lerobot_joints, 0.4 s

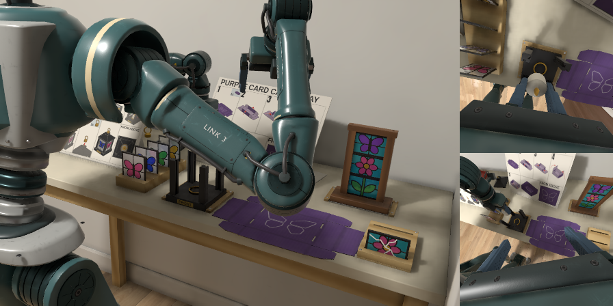R joints -8 63 58 132 -80 104 2, 318 -373 1166, 56 31 -77, 48 -88 -1, 110. L joints 78 -8 -82 70 -104 95 78, 433 -120 964, 0 1 -100, 1 -100 -1, 36. Torso joints 435. Base. Camera -538 -705 1352, 84 41 -35, 46 -89 5
{"right_j1.pos": -8.0, "right_j2.pos": 62.6, "right_j3.pos": 58.2, "right_j4.pos": 132.3, "right_j5.pos": -80.0, "right_j6.pos": 104.0, "right_j7.pos": 1.7, "right_grip.pos": 100, "left_j1.pos": 78.4, "left_j2.pos": -8.2, "left_j3.pos": -82.4, "left_j4.pos": 70.4, "left_j5.pos": -103.8, "left_j6.pos": 95.3, "left_j7.pos": 77.7, "left_grip.pos": 33, "t1.pos": 435.4, "forward.pos": 0.0, "left.pos": 0.0, "turn_left.pos": 0.0}

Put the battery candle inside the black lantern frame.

{"right_j1.pos": -8.0, "right_j2.pos": 62.5, "right_j3.pos": 58.2, "right_j4.pos": 132.2, "right_j5.pos": -80.0, "right_j6.pos": 104.0, "right_j7.pos": 1.7, "right_grip.pos": 100, "left_j1.pos": 72.2, "left_j2.pos": -11.3, "left_j3.pos": -87.9, "left_j4.pos": 63.0, "left_j5.pos": -108.4, "left_j6.pos": 87.4, "left_j7.pos": 74.9, "left_grip.pos": 0, "t1.pos": 435.5, "forward.pos": -0.1, "left.pos": 0.1, "turn_left.pos": 0.0}
